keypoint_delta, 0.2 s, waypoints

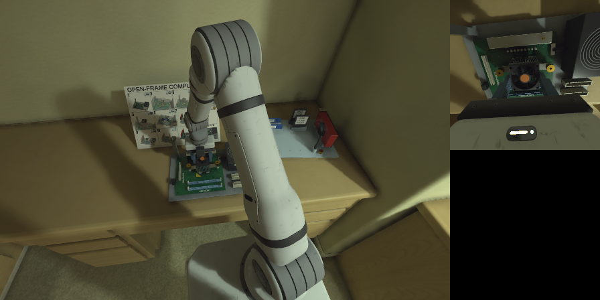R -97 683 515, 1 100 0, 99 -1 12, 58. Camera 778, 0 77 64, 100 0 0

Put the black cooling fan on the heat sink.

R501499502508500500488501497
